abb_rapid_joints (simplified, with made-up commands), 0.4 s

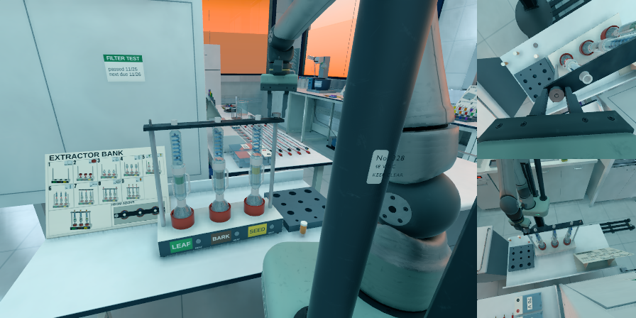R joints -33 13 -17 98 4 70 -158, 487 146 429, 0 0 -100, 13 99 0, 34. Torso joints 568. Base. Camera -281 272 569, 93 0 -36, 0 -100 1
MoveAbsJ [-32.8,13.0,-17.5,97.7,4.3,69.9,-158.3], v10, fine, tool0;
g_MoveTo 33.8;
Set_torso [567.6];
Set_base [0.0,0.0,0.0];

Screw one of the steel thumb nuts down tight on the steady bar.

MoveAbsJ [-39.7,13.6,-25.7,97.8,6.2,69.8,-112.5], v100, fine, tool0;
g_MoveTo 0.2;
Set_base [0.0,0.1,0.0];
